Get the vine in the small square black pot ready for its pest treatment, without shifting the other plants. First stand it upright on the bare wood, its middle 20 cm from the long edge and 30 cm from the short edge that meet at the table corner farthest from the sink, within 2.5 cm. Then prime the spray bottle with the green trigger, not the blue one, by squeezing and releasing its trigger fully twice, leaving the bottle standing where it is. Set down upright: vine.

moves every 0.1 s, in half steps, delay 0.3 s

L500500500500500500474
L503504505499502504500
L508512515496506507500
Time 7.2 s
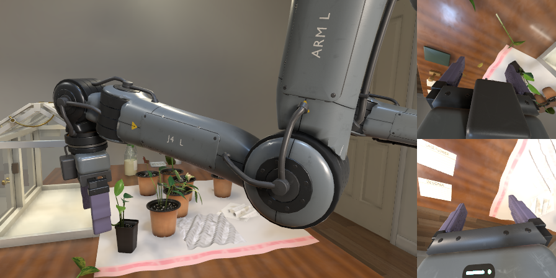C508 R563557414483599499428488568094e639521357 L453557371502599511445492583094e529521323

L515524530492512516500
L524536548489520526500
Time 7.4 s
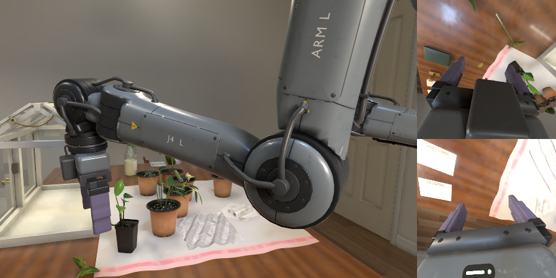C508 R563557414483599499428488568094e639521357 L453558371501599510446492584091e529521322

L533546560487528532500
L538552568487534533500
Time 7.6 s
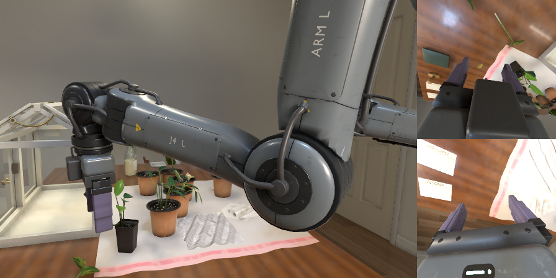C508 R563557414483599499428488568094e639521357 L454560375496600507450492586068e529521319

L539554572488536534500
L535554577488536534500
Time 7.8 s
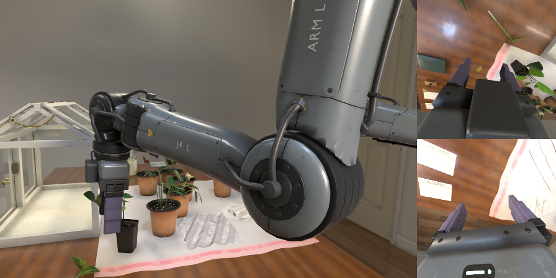C508 R563557414483599499428488568094e639521357 L458565381485599503461491591068e525521312

L528550579490534535500
L520544579492528537500
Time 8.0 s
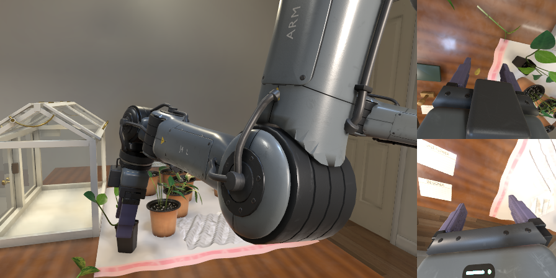C508 R563557414483599499428488568094e639521357 L462571389472596501475492596068e517519308

L512542576492522537500
L502540577494518538500
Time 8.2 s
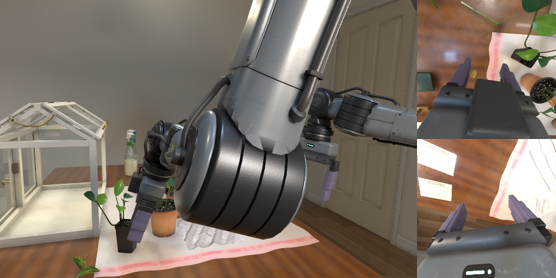C508 R563557414483599499428488568094e639521357 L466577398459591501489494599068e505516310

L495538577497516539500
L490534568499514535500
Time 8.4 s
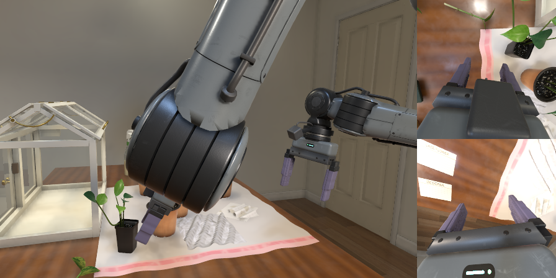C508 R563557414483599499428488568094e639521357 L467581404449586501496496600068e500514314

L485528556499510527500
L485518537501506517500
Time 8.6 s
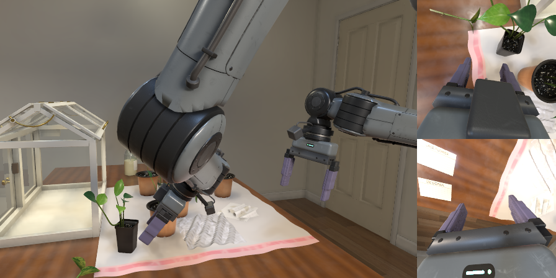C508 R563557414483599499428488568094e639521357 L467586415434575504504498600068e495509332

L490510518499504508500
L496506505
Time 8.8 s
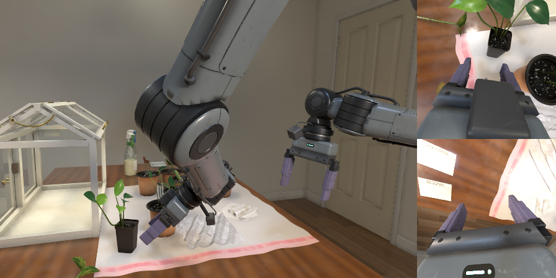C508 R563557414483599499428488568094e639521357 L465589420428569506508500600068e496508338

hold
L502500501
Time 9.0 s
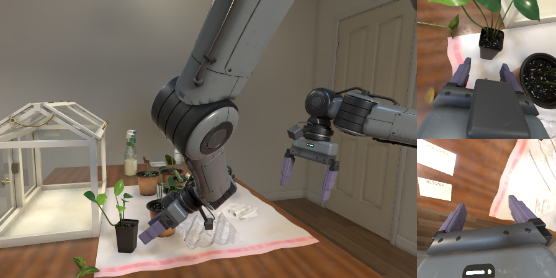C508 R563557414483599499428488568094e639521357 L463591424424564507509500600068e500507346

hold
L498500499
